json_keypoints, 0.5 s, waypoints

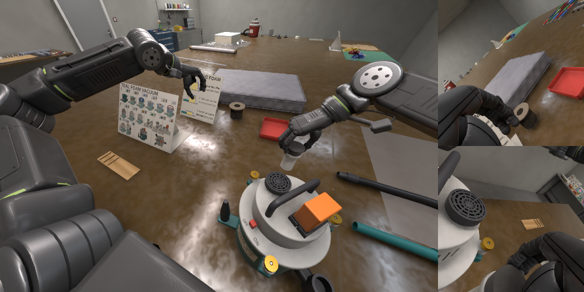R 482 -10 285, 2 4 -100, -45 89 2, 36, tips 12 13 104, 19 61 105, 4 62 105, -9 36 47, -18 35 42. L 546 346 352, 26 -5 -97, -94 20 -26, 38, tips 12 -14 104, 20 -65 105, 5 -65 106, -8 -34 55, -18 -33 50. Base. Head 27 43. Camera 128 40 569, 65 34 -68, 46 -89 0
{"right": {"points": [480.2, -14.8, 405.1, 494.9, -35.3, 284.5, 469.8, 14.4, 285.9], "thumb": [12.2, 12.9, 104.4], "index": [18.9, 60.9, 105.0], "middle": [4.3, 61.6, 105.0], "ring": [-8.9, 35.9, 47.2], "little": [-18.3, 35.0, 42.4]}, "left": {"points": [515.3, 351.9, 468.3, 518.4, 351.6, 344.8, 573.4, 340.1, 360.0], "thumb": [12.4, -14.0, 104.3], "index": [20.0, -64.5, 105.5], "middle": [4.9, -64.9, 105.6], "ring": [-8.5, -33.7, 55.1], "little": [-18.1, -32.9, 50.1]}, "base": [0.0, 0.0, 0.000], "head": [0.480, 0.750]}

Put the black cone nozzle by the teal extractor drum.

{"right": {"points": [476.3, 2.9, 272.6, 489.1, -10.5, 152.3, 468.8, 24.5, 153.1], "thumb": [17.1, 52.1, 90.3], "index": [16.9, 38.9, 98.0], "middle": [4.2, 41.9, 96.3], "ring": [-9.1, 36.2, 47.1], "little": [-17.7, 34.3, 43.0]}, "left": {"points": [515.3, 350.9, 468.5, 518.2, 350.7, 345.0, 573.6, 339.0, 360.3], "thumb": [12.5, -13.5, 104.2], "middle": [4.9, -65.2, 105.5], "ring": [-8.6, -33.9, 54.9], "little": [-17.9, -32.9, 50.2]}, "base": [0.1, 0.1, 0.000], "head": [0.479, 0.750]}
